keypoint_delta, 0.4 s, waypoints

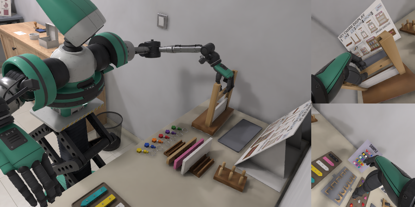R -229 421 348, 0 100 0, 85 0 -53, 96, tips 15 -12 123, 21 106 124, 4 106 125, -13 107 122, -28 104 102. L 378 542 1053, 10 99 -5, -82 11 57, 6, tips 15 -36 124, 24 -57 125, 6 -58 125, -10 -43 56, -22 -42 51. Base. Camera 738, 3 52 85, 100 -6 0

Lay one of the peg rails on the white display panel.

R500500500 L499552499507498497497500504t503476490i497512495m499511495r500500500l500500500 B500500500
